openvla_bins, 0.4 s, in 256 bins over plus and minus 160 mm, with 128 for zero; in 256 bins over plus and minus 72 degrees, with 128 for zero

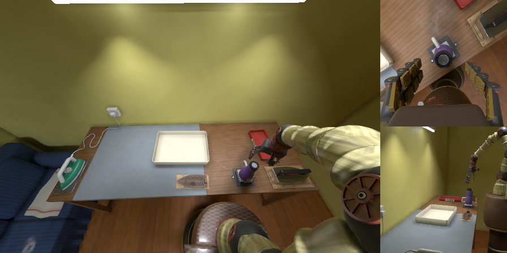R 396 184 711, 7 55 84, 87 38 -32, 90. Base. Camera 969, 0 -64 -76

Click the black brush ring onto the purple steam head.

127 97 92 128 128 128 175 128 128 128
